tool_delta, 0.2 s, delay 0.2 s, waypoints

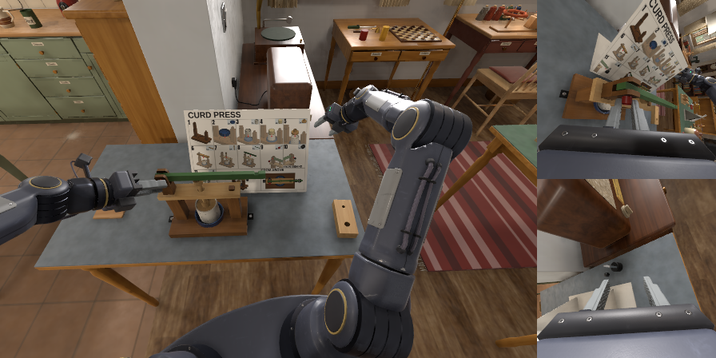R 213 556 709, -38 80 46, 87 48 -12, 60. L -288 484 375, 55 59 59, 71 -70 4, 16. Base. Head -17 50. Camera 711, 0 77 64, 100 0 0

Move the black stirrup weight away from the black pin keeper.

R485501530509499554500 L501500502499501501484 B500500500 E502500
